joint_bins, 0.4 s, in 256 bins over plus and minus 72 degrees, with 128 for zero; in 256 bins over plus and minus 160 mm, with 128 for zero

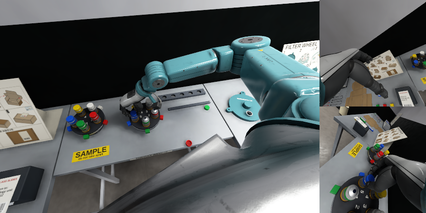R joints 78 47 -94 115 65 -44 14, 421 -94 130, 1 1 -100, 49 87 1, 19, tips 14 29 124, 24 62 125, 6 63 124. L joints 108 58 -49 97 80 -112 33, 446 351 529, 0 0 -100, -100 0 0, 96, tips 15 12 123, 21 -106 124, 4 -106 125. Torso joints 392. Base. Head -31 54. Camera 104 -38 589, 51 -31 -81, -52 -85 0

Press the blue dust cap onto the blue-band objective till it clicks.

130 129 129 129 130 126 128 57 126 113 133 128 137 131 128 135 130 128 128 128 128 128 128 128 255 128 128 128 128 128 128 128 128 128 128 128 128 128 128 128
